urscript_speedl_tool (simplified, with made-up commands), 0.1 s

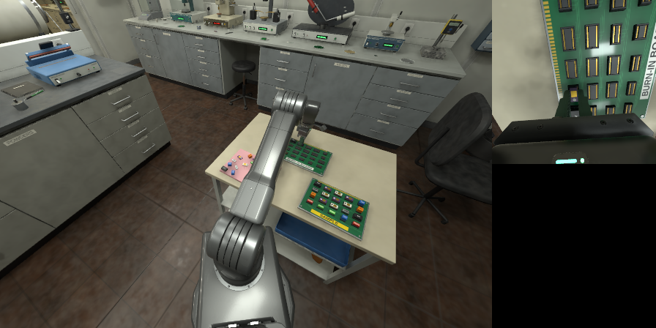R 330 701 796, 0 100 1, -54 0 -84, 14. Base. Camera 737, 0 75 67, 100 0 0

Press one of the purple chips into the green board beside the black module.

speedl(in_tool([-0.001, -0.007, -0.032, -0.01, 0.00, -0.05]), a=5)
rq_move(189)
set_base([0.000, 0.000, 0.00])
